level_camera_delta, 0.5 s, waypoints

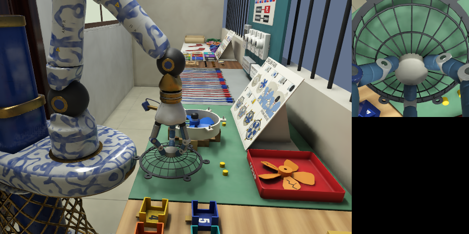R -11 375 675, 0 100 0, 90 0 43, 35, tips 0 -24 146, 23 13 146, -22 13 147. Base. Camera 1256, 0 38 93, 100 -1 0

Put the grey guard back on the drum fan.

R510410530501501500485t500516493i480488490m521488489 B500500500
